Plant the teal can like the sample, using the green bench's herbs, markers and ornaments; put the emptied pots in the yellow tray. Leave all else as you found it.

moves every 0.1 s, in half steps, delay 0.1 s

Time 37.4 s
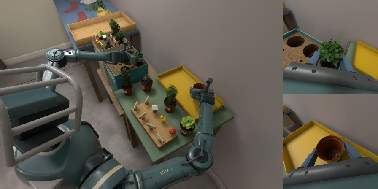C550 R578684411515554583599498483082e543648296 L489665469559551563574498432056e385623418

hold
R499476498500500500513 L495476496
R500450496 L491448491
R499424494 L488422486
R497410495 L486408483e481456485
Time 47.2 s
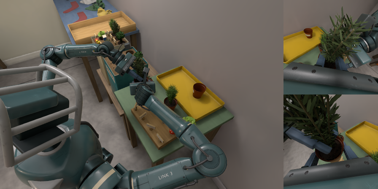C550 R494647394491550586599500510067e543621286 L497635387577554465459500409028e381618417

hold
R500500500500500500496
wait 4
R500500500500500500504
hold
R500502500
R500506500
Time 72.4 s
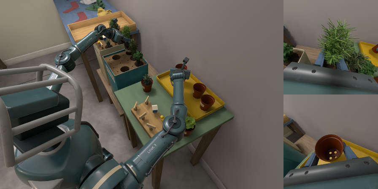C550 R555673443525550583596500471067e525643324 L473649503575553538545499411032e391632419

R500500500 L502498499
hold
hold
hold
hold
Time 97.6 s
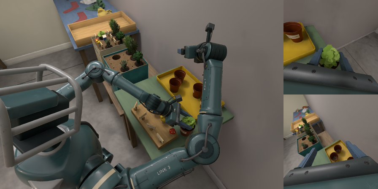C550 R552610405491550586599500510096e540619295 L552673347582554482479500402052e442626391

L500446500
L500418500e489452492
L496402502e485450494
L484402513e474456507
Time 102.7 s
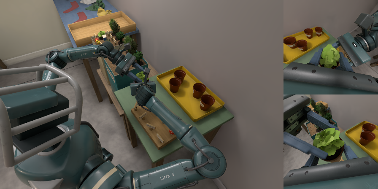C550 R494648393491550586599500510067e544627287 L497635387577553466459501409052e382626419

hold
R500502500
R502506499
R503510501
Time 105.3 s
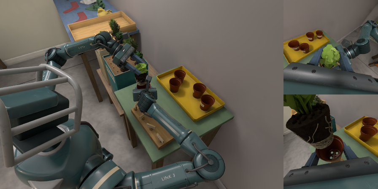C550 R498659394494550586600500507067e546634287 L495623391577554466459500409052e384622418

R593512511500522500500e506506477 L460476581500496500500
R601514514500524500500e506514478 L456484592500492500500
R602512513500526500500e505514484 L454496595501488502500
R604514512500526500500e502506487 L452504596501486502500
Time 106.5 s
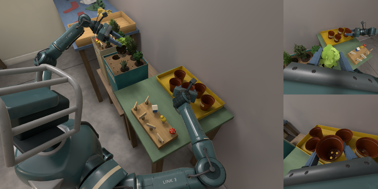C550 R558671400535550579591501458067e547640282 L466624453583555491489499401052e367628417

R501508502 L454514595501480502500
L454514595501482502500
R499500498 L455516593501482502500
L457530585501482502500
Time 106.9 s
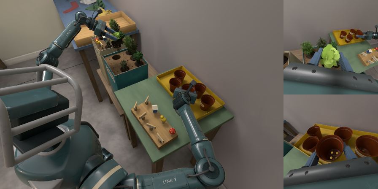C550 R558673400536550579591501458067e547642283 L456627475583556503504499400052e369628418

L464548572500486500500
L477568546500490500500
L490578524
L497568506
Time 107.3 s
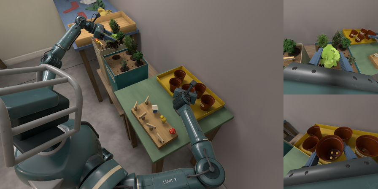C550 R558673400536550579591501458067e547642282 L450640488582556511513500401052e372631419

L498550501
L499530498
hold
hold
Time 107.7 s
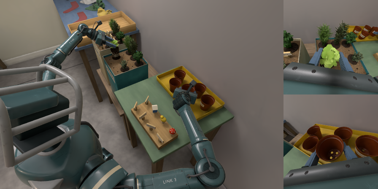C550 R558673400536550579591501458067e547642282 L449649489582556511513500401052e369637419

hold
hold
R500512500 L503508501
R500526500 L505518502
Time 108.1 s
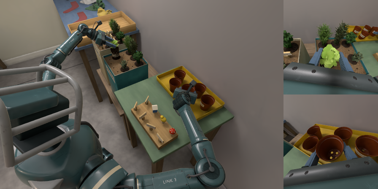C550 R558674400536550579591501458067e547642282 L450649489582556511513500401052e369637419

R500530500 L504522500e495504498
R500526500 L502520499e492500498
R500522500 L497512499e496502500
R500524500 L498504501
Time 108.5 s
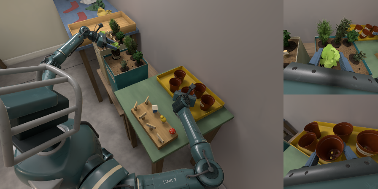C550 R558680400536550579591501458067e547645283 L450654489582556511513500401052e368638419

R500524500
R500520500
R500512500
L500500500
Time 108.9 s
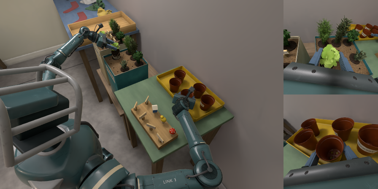C550 R559684400536550579591501458067e547648283 L450654489582556511513499401052e368638419

hold
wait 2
L500514500
L500528500
L500534500
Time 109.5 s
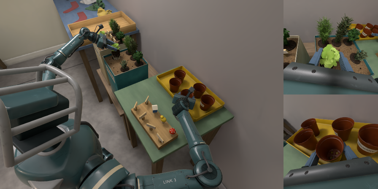C550 R558684400536550579591501458067e547648283 L450656489582556511513500401052e368639419

L500534500
L500532500
L499530498
L500516500
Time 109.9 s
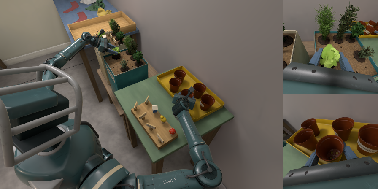C550 R558684400536550579591501458067e547648283 L450664489582556511513499401052e367642419

L500504500501500502500
hold
hold
R500502500500500500515 L500500500500500500516
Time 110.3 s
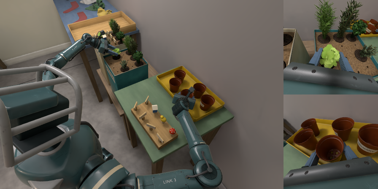C550 R558684400536550579591501458067e547648283 L450665489582557511513500401052e366643419

hold
hold
hold
hold
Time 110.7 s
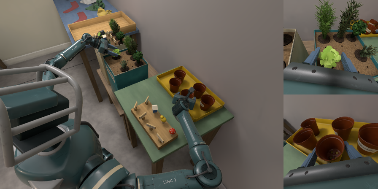C550 R558685400536550579591501458082e547648283 L450665489582556511513500401068e366643419

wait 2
R500494500e500488500 L500494500e500494500
R500484500e500478500 L500484500e498484501
R500472500e500472500 L500474500e500474500
R500466500e500464500 L500466500e500464500
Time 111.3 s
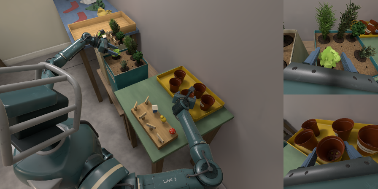C550 R558683400536550579591501458082e547646283 L450663489582556511513500401068e366641419

R500454500e500456500 L500456500e500456500
R500446500e500452500 L500448500e500452500
R500446500e500452500 L500446500e500452500
R500452500e500454500 L500452500e500454500
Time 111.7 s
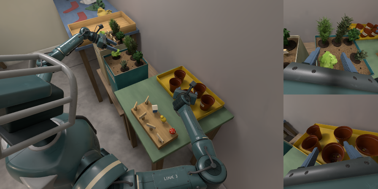C550 R558673400536550579591501458082e547636283 L450653489582556511513500401068e366632419

R500458500e500456500 L500458500e500456500
R500456500e500456500 L500456500e500456500
R500456500e500456500 L500456500e500456500
R500456500e500456500 L500456500e500458500
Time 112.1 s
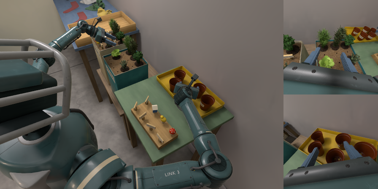C550 R558662400536550579591501458082e547626283 L450643489582557511513500401068e367622419

R500458500e500458500 L500458500e500458500
R500460500e500458500 L500460500e500458500
R500460500e500458500 L500458500e500458500
R500460500e500460500 L500460500e500460500
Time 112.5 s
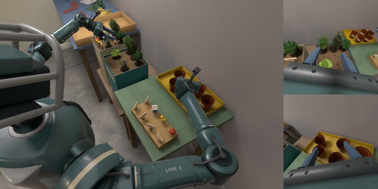C550 R558653400536550579591501458082e547616283 L450633489582557511513500401068e367612419

R500462500e500462500 L500462500e500462500
R500462500e500462500 L500462500e500462500
R500462500e500462500 L500462500e500462500
R500464500e500462500 L500462500e500462500
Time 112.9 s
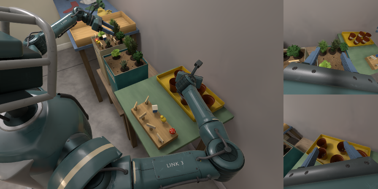C550 R558644400536550579591501458082e547608283 L450624489582557511513500401068e367603419

R500462500e500462500 L500462500e500462500
R500466500e500466500 L500466500e500464500
R500476500e500470500 L500476500e498468501
R500488500e499478503 L500486500e498478501
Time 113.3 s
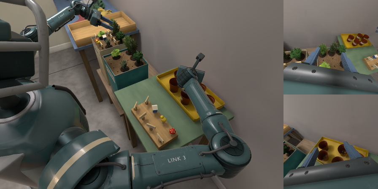C550 R558636400536550579591501458082e547599283 L450616489582557511513500401068e367595419

R498496501e499492503 L500496500
hold
hold
hold
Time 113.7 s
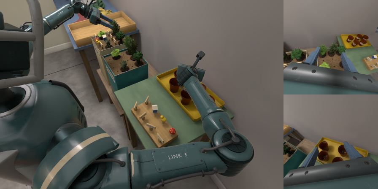C550 R558634400536550579591501458082e547597283 L450615489582556511513500401068e366592419

hold
R500476496 L479486495
R500456487 L462478484
R504452461500498500500 L469490455499504507500
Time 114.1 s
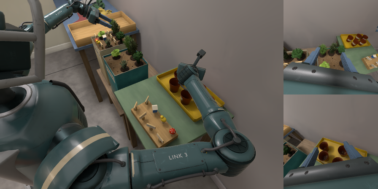C550 R558631399536550579591502458082e547596282 L447613488582557511513500401068e365592418

R516466437500496500500 L492510427500508513500
R527498424500496500500 L520528412501508518500
R531528419500496500500 L537540412499508519500
R531544419500496500500e496508416 L544546413498510517500
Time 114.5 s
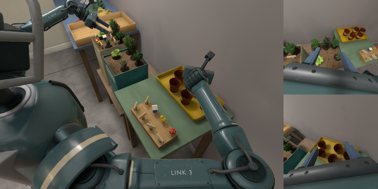C550 R562627385534550580592501460082e548593269 L447617472576565507508502400068e354591415

R531546419500496500500e491502421 L544546413500510516500
R532546417 L542548409501510518500
R531544419500496500500 L541544412499510519500
R531544419499496498500 L544546413499510519500
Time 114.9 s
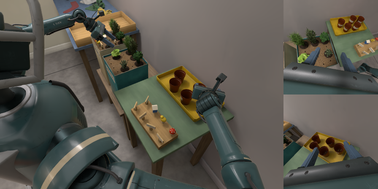C550 R569637366532550581593501463082e546595251 L456627452567575502501502400068e353591415

R530540425 L544546413500510516500
R524534439500498500500e488500470 L543546411500510516500e537494514
R517524456 L541546412499510519500
R510510476500498500500 L542546414499510519500
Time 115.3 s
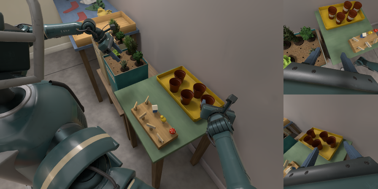C550 R574645351530550581594500465082e542595238 L465638432556583498493502400068e359591417

R503504494 L541546412501508518500
L542544414500508516500
L539542417500508516500
R500500500 L530534434499508514500
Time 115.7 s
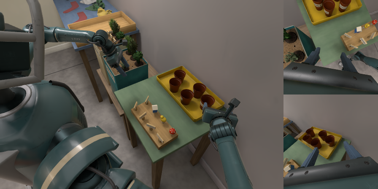C550 R575646349530550581594500466082e541595236 L474648413544590495487501401068e373591420

L522524452499506510500e547496502
L512512475
hold
L500500500
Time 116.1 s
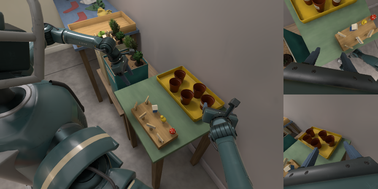C550 R575646349530550581594500465082e541595236 L478652404538592494483500401068e383591421

hold
B499500499
B499499489
B500497472
B500495456
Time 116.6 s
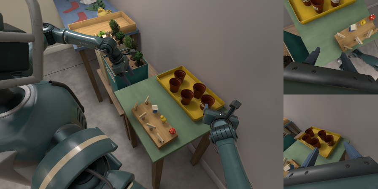C550 R576646345532550581593500463082e540595234 L480652402538592492481500402068e385591421

B500494447
B499494448
B499496460
B500498476
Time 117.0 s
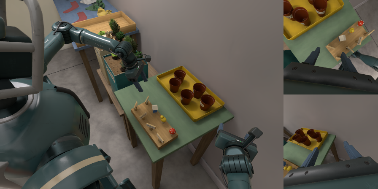C550 R584646319544550575586500449082e531595215 L498652390536592487466500406068e405591423

hold
hold
hold
hold
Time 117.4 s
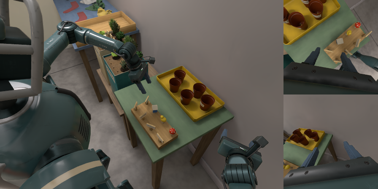C550 R584646315545550574585500447082e528595210 L500652388536592486464500407068e411591423

hold
hold
L500516500500500500492
L502536499
L503550496
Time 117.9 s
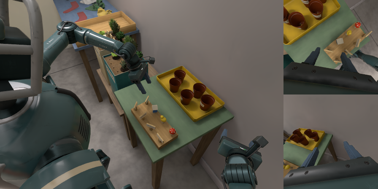C550 R584646315545550574585500447082e528595211 L500654388536592486464500407067e411592423

L503556496500502500500
L502550499
L502538499
L502520499
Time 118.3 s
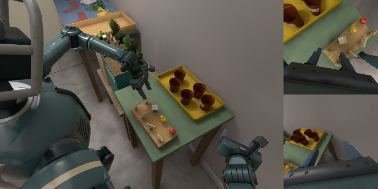C550 R584646315545550574585500447082e528595211 L501665387535592485463499407060e413597422

hold
hold
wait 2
L496514502503500501500
L495530503
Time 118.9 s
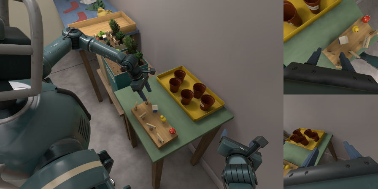C550 R584646315546550574585500447082e528595211 L501667387536592485463500407060e413599422

L496540500
L498538501
L498538501
L500532500
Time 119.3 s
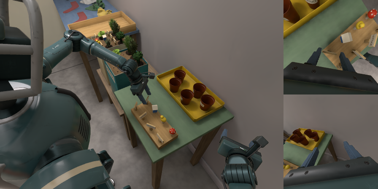C550 R584646315545550574585500447082e528595211 L500675387535593486463501407060e414602421

L500520500500502500500
hold
hold
hold
